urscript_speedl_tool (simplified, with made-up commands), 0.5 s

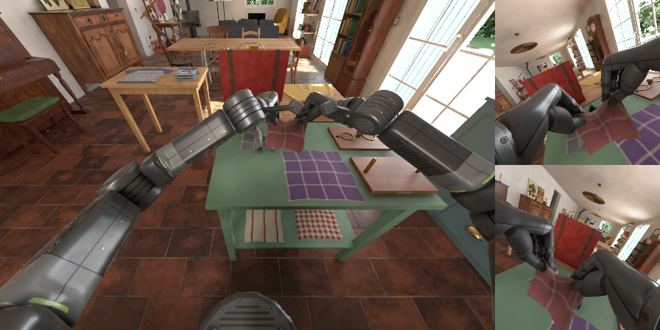R 172 281 490, -37 83 41, -13 -48 87, 0, tips 15 36 126, 22 50 126, 4 51 127, -12 47 122, -28 49 110. L 93 279 489, 37 84 41, -14 48 -87, 0, tips 15 -36 125, 22 -50 125, 4 -49 127, -12 -47 122, -28 -49 109. Base. Head 0 40. Camera 528, 0 71 70, 100 0 0

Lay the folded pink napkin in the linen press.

right: speedl(in_tool([-0.161, 0.004, -0.049, 0.02, 0.01, 0.01]), a=5)
right: rq_move(255)
right: set_thumb([0.000, 0.000, 0.000])
right: set_index([0.000, 0.000, 0.000])
right: set_middle([0.000, 0.000, 0.000])
right: set_ring([0.000, 0.000, 0.000])
right: set_little([0.000, 0.000, 0.000])
left: speedl(in_tool([0.143, -0.046, 0.072, -0.03, 0.00, 0.00]), a=5)
left: rq_move(255)
left: set_thumb([0.000, 0.000, 0.000])
left: set_index([0.000, 0.000, 0.000])
left: set_middle([0.000, 0.000, 0.000])
left: set_ring([0.000, 0.000, 0.000])
left: set_little([0.000, 0.000, 0.000])
set_base([0.000, 0.000, 0.000])
set_head([0.00, 0.00])
